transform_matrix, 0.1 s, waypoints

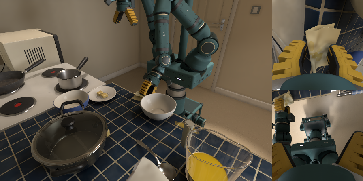R 455 -92 334, 0 0 -100, 0 -100 0, 87. L 504 90 19, 68 0 -74, 74 0 68, 38. Camera 1022 540 456, -61 -61 -51, -70 72 -2
right matrix: 1.000 0.000 0.000 0.455 0.000 -1.000 0.000 -0.092 0.000 0.000 -1.000 0.334; gripper: 0.087
left matrix: 0.001 0.736 0.677 0.504 1.000 -0.001 -0.001 0.090 0.000 0.677 -0.736 0.019; gripper: 0.038

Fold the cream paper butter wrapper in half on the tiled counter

left matrix: 0.001 0.724 0.690 0.501 1.000 -0.003 0.001 0.091 0.003 0.690 -0.724 0.026; gripper: 0.036
